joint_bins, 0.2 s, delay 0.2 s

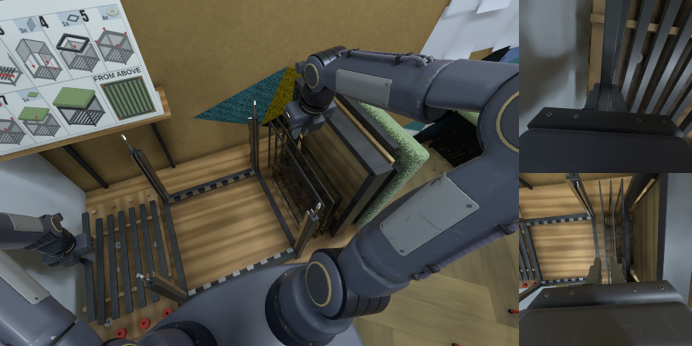R joints 13 3 9 108 -24 54 5, 427 -304 416, 26 -2 -97, 0 -100 2, 16. L joints 17 52 -18 93 -16 26 -9, 449 406 93, 0 6 -100, 5 -100 -6, 21. Torso joints 578. Base. Camera 40 -27 881, 53 -22 -82, -38 -92 0

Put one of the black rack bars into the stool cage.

128 128 128 128 128 128 128 36 104 132 123 139 139 122 156 21 128 128 128 128
